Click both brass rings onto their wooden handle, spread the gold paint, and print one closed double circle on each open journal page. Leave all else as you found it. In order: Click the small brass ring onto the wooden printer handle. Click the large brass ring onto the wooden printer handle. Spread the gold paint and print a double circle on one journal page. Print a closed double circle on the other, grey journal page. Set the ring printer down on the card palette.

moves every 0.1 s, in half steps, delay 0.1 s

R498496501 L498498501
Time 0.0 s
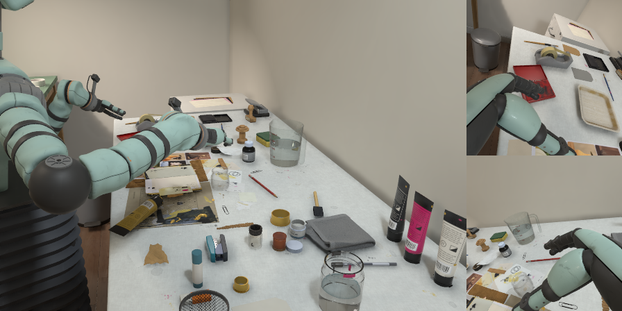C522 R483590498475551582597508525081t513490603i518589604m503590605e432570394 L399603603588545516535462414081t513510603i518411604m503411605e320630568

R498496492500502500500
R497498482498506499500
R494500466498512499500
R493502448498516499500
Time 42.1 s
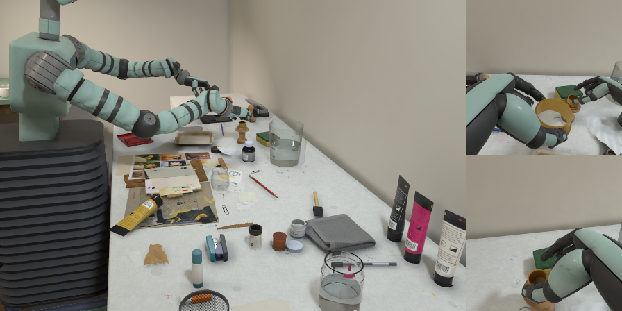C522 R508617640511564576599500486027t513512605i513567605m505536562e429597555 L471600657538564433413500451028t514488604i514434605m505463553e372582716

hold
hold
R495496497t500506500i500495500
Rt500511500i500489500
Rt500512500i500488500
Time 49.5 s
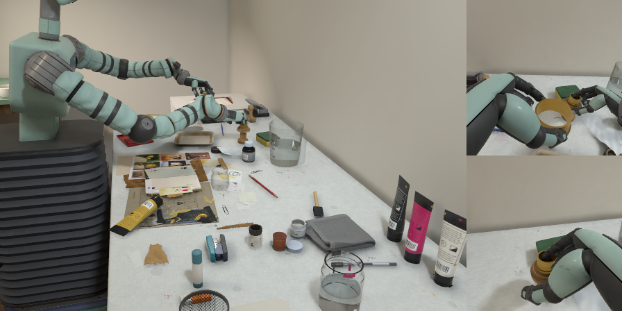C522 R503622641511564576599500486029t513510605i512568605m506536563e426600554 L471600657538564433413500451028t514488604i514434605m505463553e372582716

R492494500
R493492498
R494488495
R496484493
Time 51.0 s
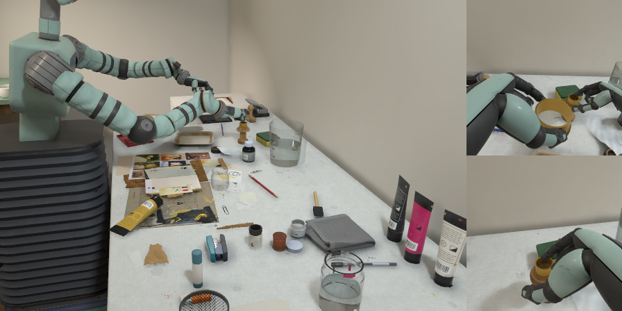C522 R502618640511564576599500486025t513513605i512565606m506536563e426601553 L471600657538564433413500451028t514488604i514434605m505463553e372582716

R515496496i500494500
R515496496t500504500i500495500
R515496496t500504499i500494499
R513494496t502518494i504480493m500500498
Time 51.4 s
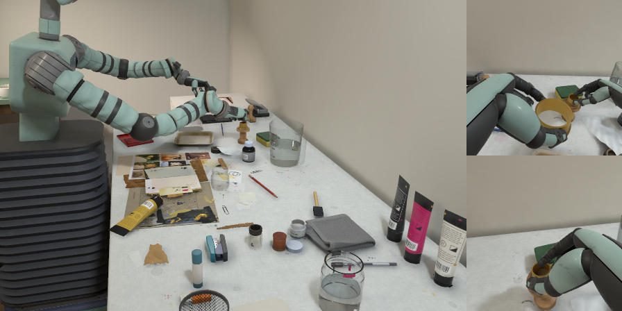C522 R506618640511564576599500486009t513524605i513553606m506536562e428598554 L471600657538564433413500451028t514488604i514434605m505463553e372582716

R511494495t500504499i500496499m499500500
R507496496498500501500t500497501i499506501
R503498497i498510503m500500501
hold
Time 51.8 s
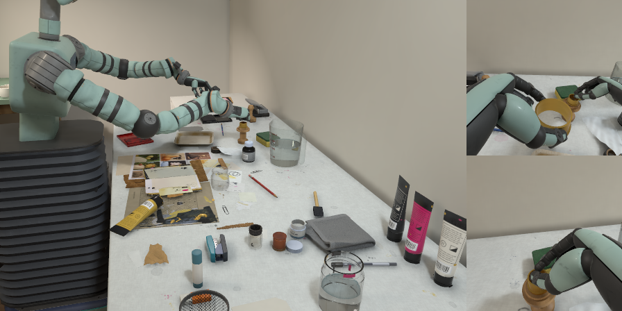C522 R508618639510564576599500486000t513530603i514547604m505536562e429596555 L471600657538564433413500451028t514488604i514434605m505463553e372582716

R498498499
R498500499
hold
hold
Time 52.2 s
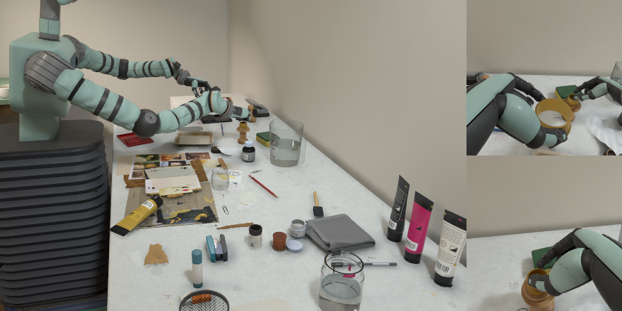C522 R509618639510565576599500486006t513526604i513552606m505536563e429596555 L471600657538564433413500451028t514488604i514434605m505463553e372582716

hold
R498500499
R498504499
R498506499501500498500
R498508499501500496500
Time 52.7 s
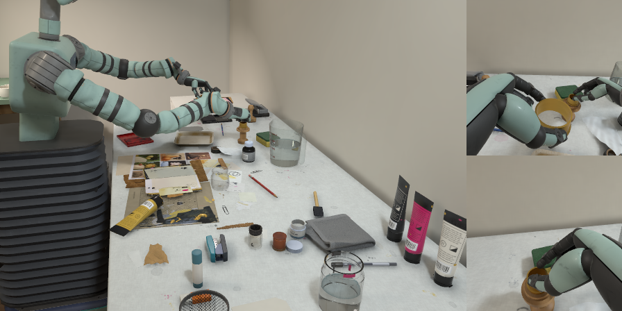C522 R509619639511564576599500486006t513526604i513552606m505536563e429596555 L471600657538564433413500451028t514488604i514434605m505463553e372582716

R498510499499500496500
R498510499499500496500
R498510501t499500500i499500499
Rt498500500i498500499
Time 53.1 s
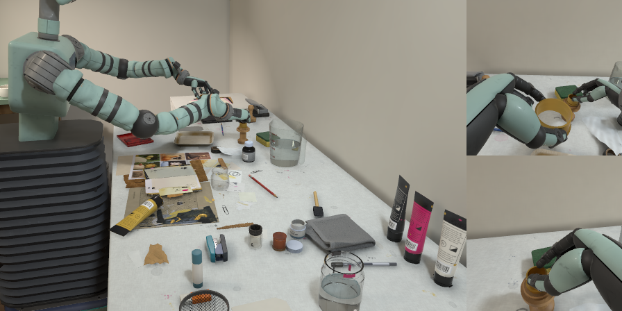C522 R509620639513564576599496486005t514526604i514552606m505536562e428597555 L470600657538564433413500451028t514488604i514434605m505463553e372582716

hold
Rt498502500
R499510498t499512497i501490497m500500498
R499512498t501522492i503480492m500500497
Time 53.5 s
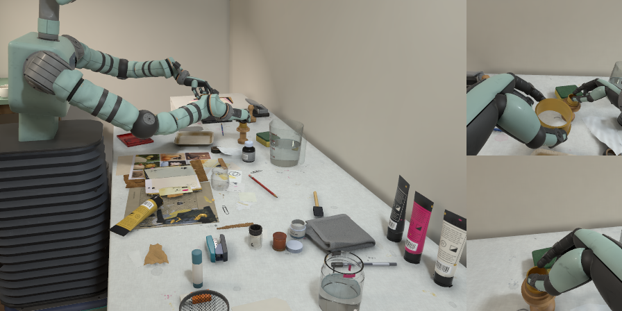C522 R509620640513563576599496486005t514526604i513553605m505536563e428597556 L471600657538564433413500451028t514488604i514434605m505463553e372582716

R499514498498500501500t501526488i504476489
R501510498498500499500t495491502i499509503m500500502
R501510498t493487503m500500502
R497508497499500498500t493487504i498510504m500500502
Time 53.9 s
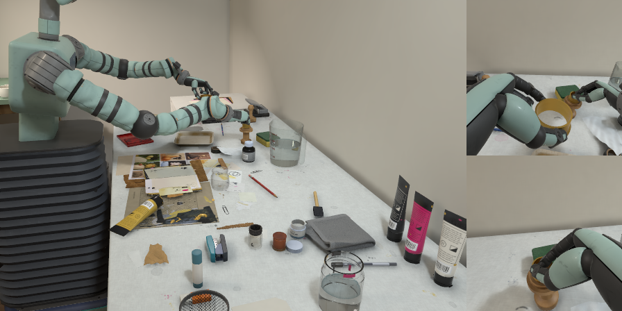C522 R509622640513564576599496487000t519537601i514545603m505536561e428597556 L471600657538564433413500451028t514488604i514434605m505463553e372582716

R497510497499500498500t492487503
Rt497495501
R498500499t499500500i499503501
Rt501502500
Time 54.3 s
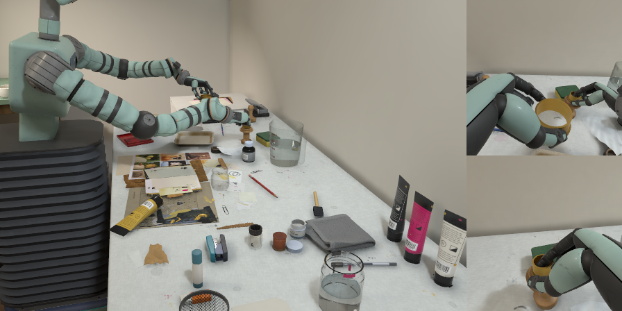C522 R509623640514564576599495487006t512524605i513550605m505536562e428598556 L471600657538564433413500451028t514488604i514434605m505463553e372582716

Ri499504501
hold
Ri499504500
R499498496
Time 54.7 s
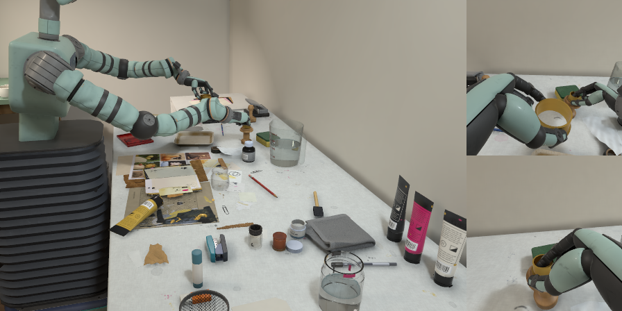C522 R509623640514564576599494487005t513526605i513551605m505536562e428598556 L471600657538564433413500451028t514488604i514434605m505463553e372582716

Ri499505500
Ri499504501
R497496497
hold
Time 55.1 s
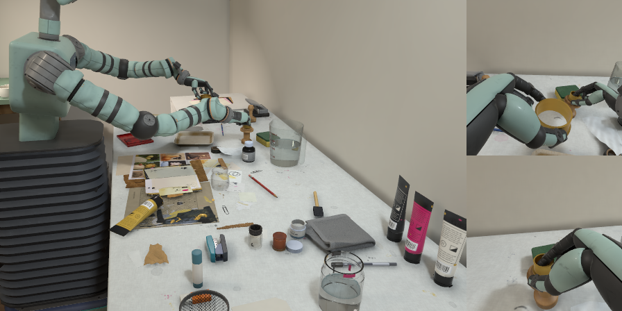C522 R509623640514564576599495487006t513526605i513553605m505536562e428598556 L471600657538564433413500451028t514488604i514434605m505463553e372582716

R499498498
hold
Ri499501500
hold
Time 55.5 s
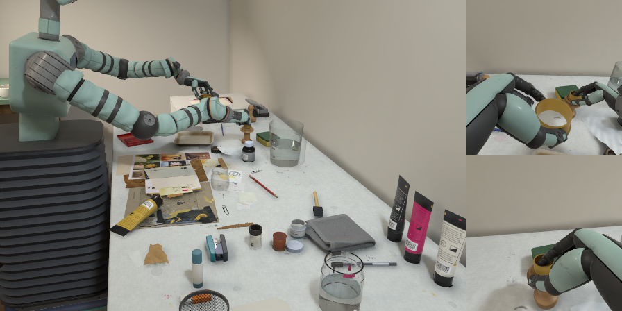C522 R509623640514564576599495487006t513526605i513554606m505536562e428598556 L471600657538564433413500451028t514488604i514434605m505463553e372582716

R497496497
R497492497i499501500
R498486494
R498480494i500499500
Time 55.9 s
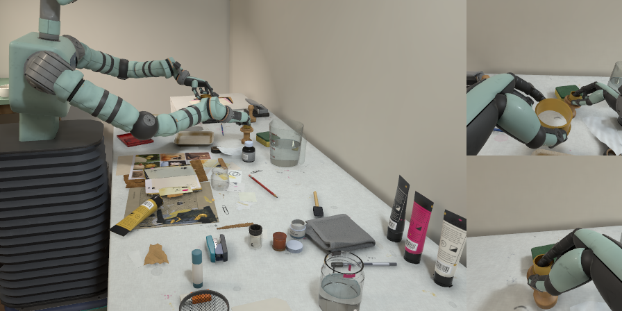C522 R509622640514564575599495487007t513526605i513554606m505536562e428598556 L471600657538564433413500451028t514488604i514434605m505463553e372582716

R496478495i500498500
R496478495496500499500
R499482498488500501500
R502486499478502502500
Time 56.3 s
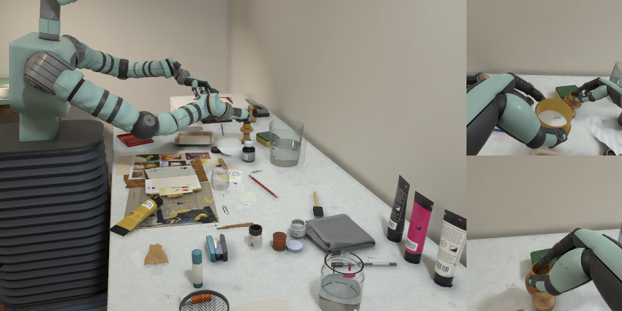C522 R509618639514566574599494487006t513526605i513553606m505536562e429596555 L471600657538564433413500451028t514488604i514434605m505463553e372582716

R504488501471502502500
R505490503470502503500
R505492503468502503500
R502492501468502503500
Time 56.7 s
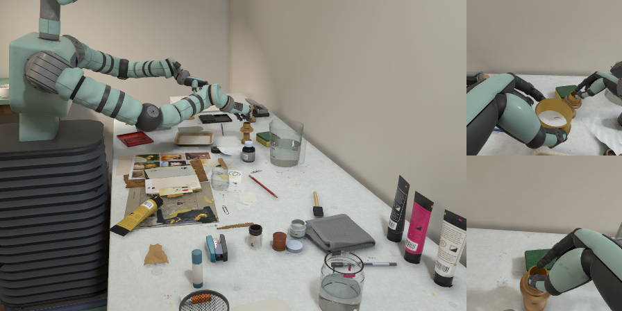C522 R510617639513579560599494487006t513526605i513552606m505536562e431591560 L471600657538564433413500451028t514488604i514434605m505463553e372582716

R502492499474502503500
R502492499480502502500
R499494498
hold
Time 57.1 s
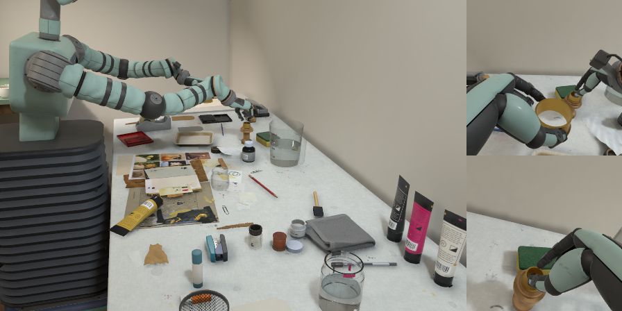C522 R511617639512590543599493487006t513526605i513552606m505536562e432584567 L471600657538564433413500451028t514488604i514434605m505463553e372582716

R497496497500500500500
hold
Rt500502500i500497500
Rt500505500i501494500
R498498499t500505500i501494500
